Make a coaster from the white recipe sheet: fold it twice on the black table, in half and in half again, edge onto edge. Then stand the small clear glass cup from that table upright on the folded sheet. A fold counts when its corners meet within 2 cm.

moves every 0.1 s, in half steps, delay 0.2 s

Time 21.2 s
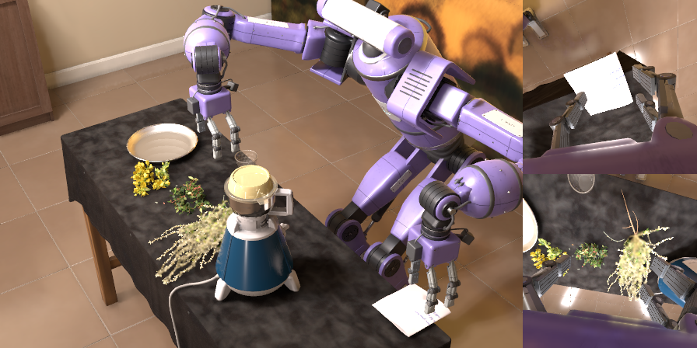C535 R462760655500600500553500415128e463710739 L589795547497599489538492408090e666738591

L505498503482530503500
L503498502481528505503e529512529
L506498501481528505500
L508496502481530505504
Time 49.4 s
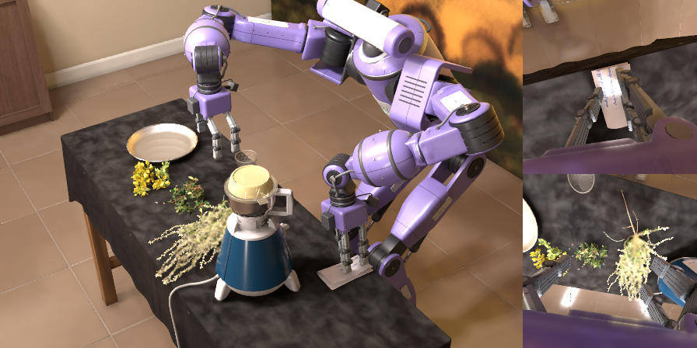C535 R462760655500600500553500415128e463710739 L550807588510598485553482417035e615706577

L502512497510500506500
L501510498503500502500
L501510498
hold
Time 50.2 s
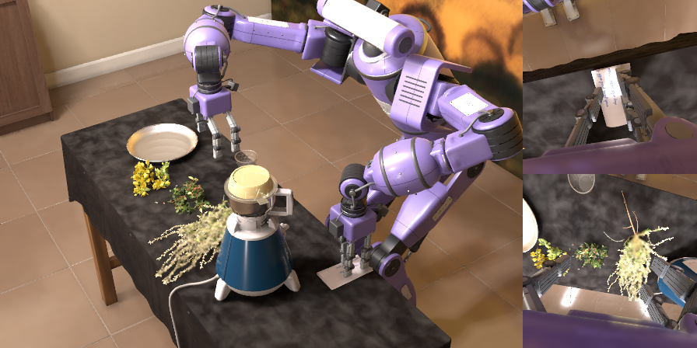C535 R463760656500600500553500415128e463710739 L550808587500600500553500415035e625709577

R537530583496500507478 L519414484500500500511
R540536589497500505500 L539424463
R540536589497500505473e521502597 L556444442501500498519
R541536588496500507500e528498596 L564456433
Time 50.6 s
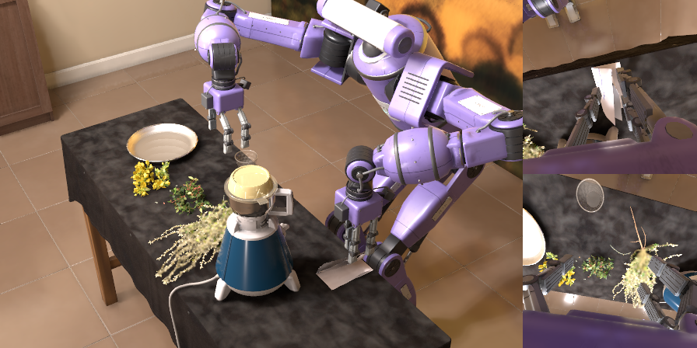C535 R470766672495600497553500415115e464712754 L553792584499600500553500415035e634711579

R541538587496500507494e534500595 L567460431498500499525
R536550580498500503500e535500586 L570462430
R528566566499500502500 L570464430499500497509
R517570538 L567464428
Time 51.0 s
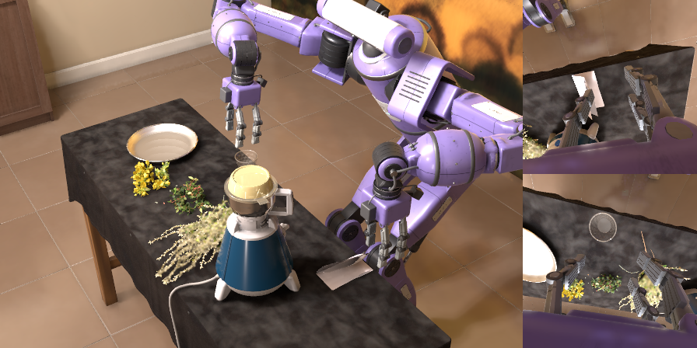C535 R478775691489599493553500415090e470712776 L568782570499600500553501415063e650720582

R505566515 L567462428499500497511
R501550503 L567462428
R500534500500500500500 L567464431499500497507e517504510
R500518500 L558468442
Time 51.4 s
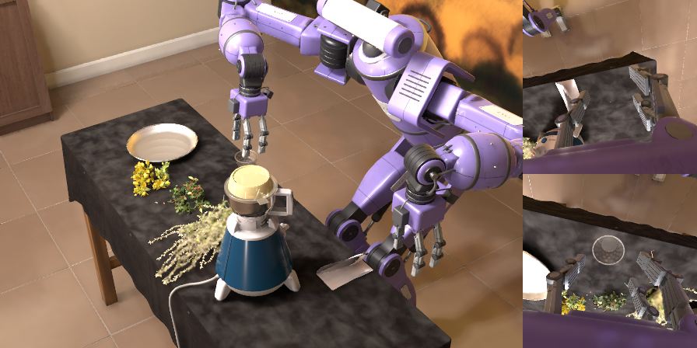C535 R482790699488599493553500415090e474715785 L583774554499600501553501415082e659727586

L548474452498500499503
L534480462
L524486475
L512494488
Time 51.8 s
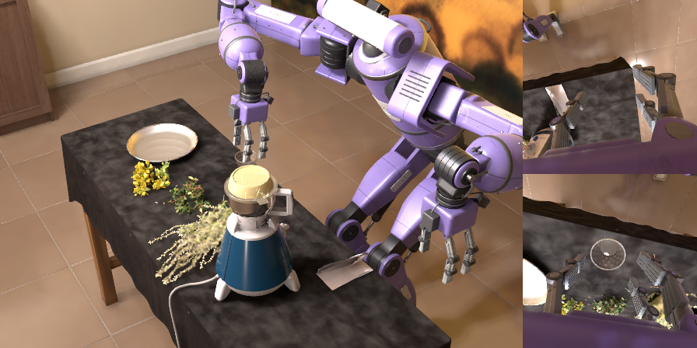C535 R482793699488599493553500415090e473717785 L595767542499600501553501415090e662728588

L502498497
L498500499499500497500
hold
R500502500
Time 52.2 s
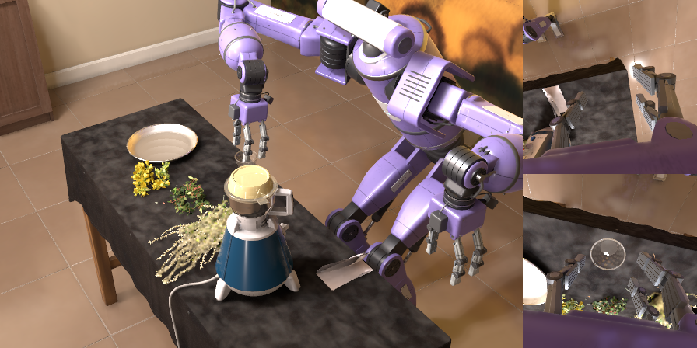C535 R482793699488599493553500415090e473717785 L597766540499600500553501415090e662728588

R499516509
R498530515
R497534512
R498530503
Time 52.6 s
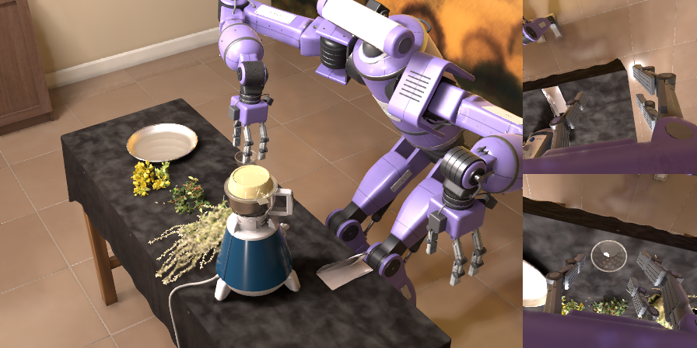C535 R481795700488599493553500415090e474718785 L597766540500600500553500415090e661728588

R500522500
R500516500
hold
hold
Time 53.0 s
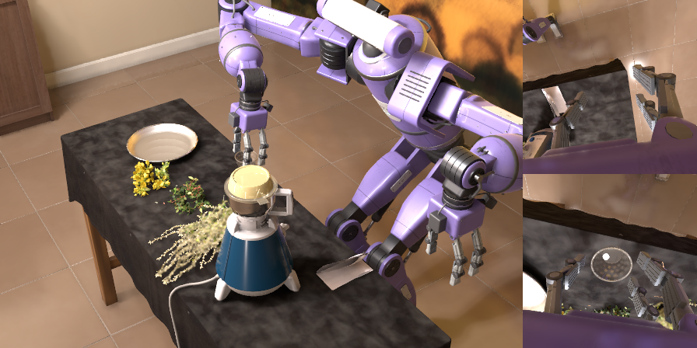C535 R481801701488599493553500415090e473720786 L597766540500600500553500415090e661728588

hold
R500500500500500500482
hold
hold
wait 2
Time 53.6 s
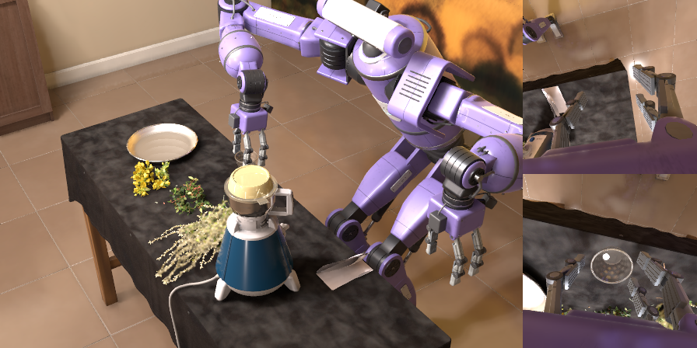C535 R481802701488599493553500415090e473720786 L597766540500600500553500415090e661728588

hold
R500500500500500500490
hold
hold
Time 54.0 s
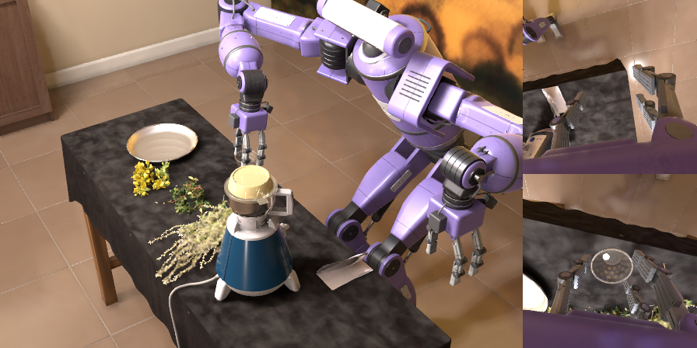C535 R481802701488599493553500415072e473720786 L597766540500600500553500415090e661728588

hold
R500500500500500500494
hold
hold
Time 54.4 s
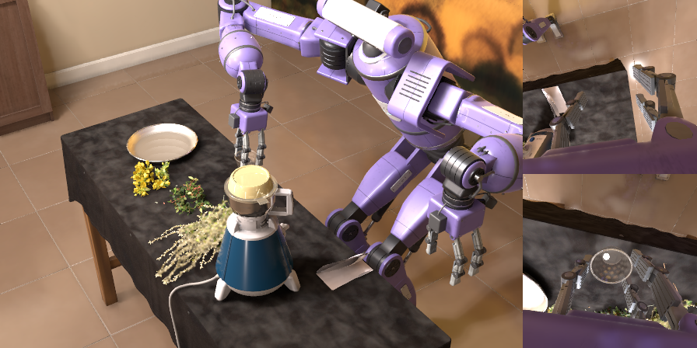C535 R481802701488599493553500415065e473720786 L597766540500600500553500415090e661728588

R500476500
R502448497
R508424486
R516418473e492474474
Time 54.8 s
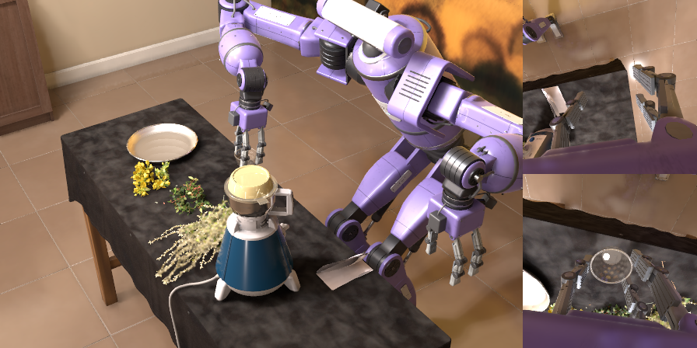C535 R481798701488599493553500415065e474720786 L597766540500600500553500415090e661728588

R529442445500494500500e472486441 L500500500
R540472421500488500500e457500409
R549490411500486500500e456506383
R551498407500488500500
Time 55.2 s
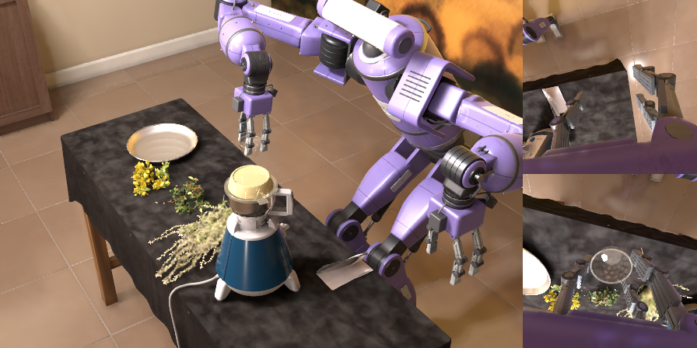C535 R486784692488599492556500417065e471715780 L597766540500600500553500415090e661728588

R551500407500488500500
R550500409498488499500
R550502409498488499500e494508382
R550502409498488499500e501500389
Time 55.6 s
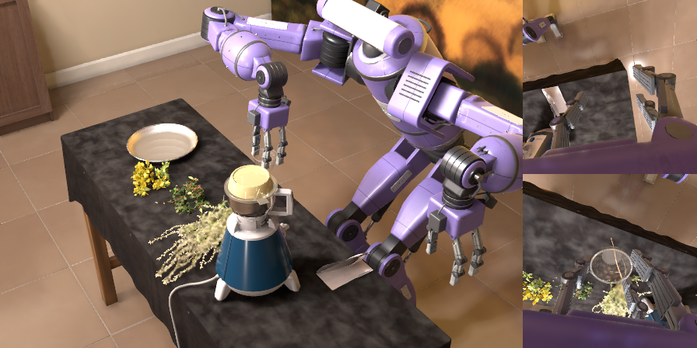C535 R497783671489599492563501423065e463717753 L597766540500600500553500415090e661728588

R550500409498488499500
R552500410498488499500
R552500410497488501500
R550500409497488501500
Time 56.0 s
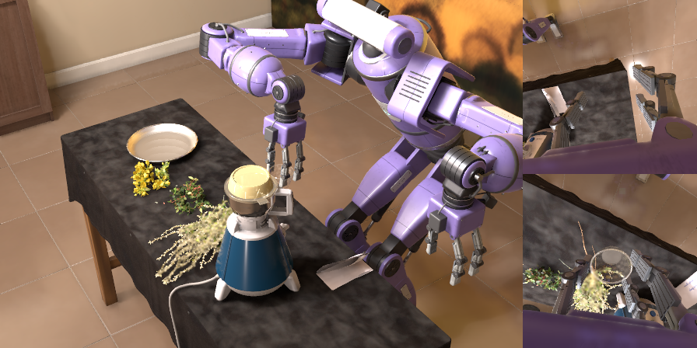C535 R509784651490599491570501429065e463719727 L597766540500600500553500415090e661728588

R550500409498488499500
R550500409498488499500e543498409
R547500409497488501500
R547500409497488501500
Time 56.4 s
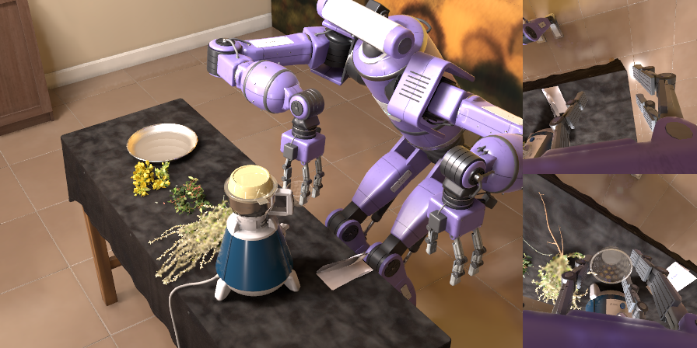C535 R520784631491599491576500435065e470721703 L597766540500600500553500415090e661728588

R550500409498488499500
R548500408498488499500
R548500408497488501500
R548500408497488501500
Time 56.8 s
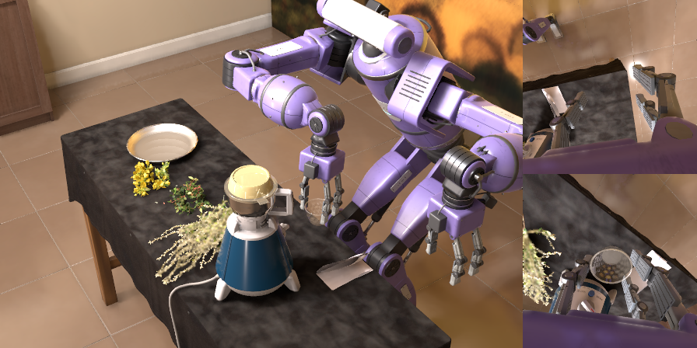C535 R531784610492599490582501442065e482721684 L597766540500600500553500415090e661728588

R547502409497486501500
R544508415497486501500
R534524436
R520538459496498500500
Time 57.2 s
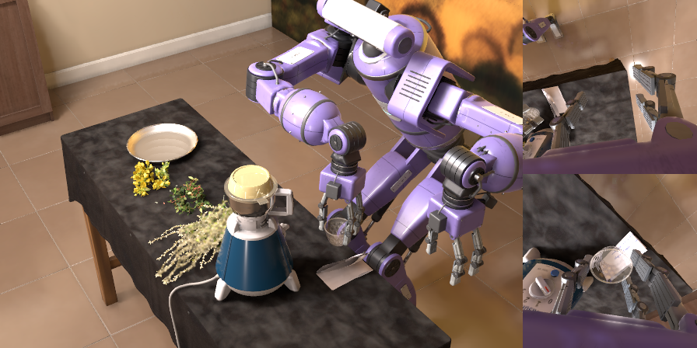C535 R543784590493599490587501451065e498722668 L597766540500600500553500415090e661728588

R505540480
R499532495
R497518501
hold
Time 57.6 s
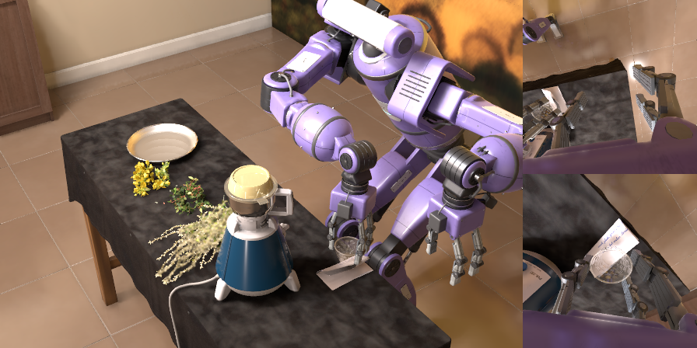C535 R547792582493599488588500453065e507727662 L597766540500600500553500415090e661728588

R498500499
hold
hold
R500510500
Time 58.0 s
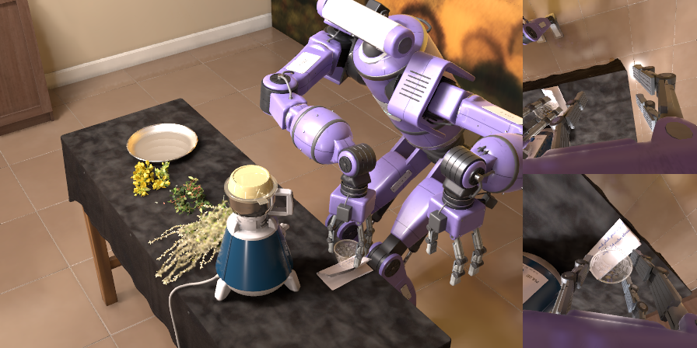C535 R547794582493599488588500453065e507728662 L597766540500600500553500415090e662728588

R498520499
R498524499
R500522500
R500518500
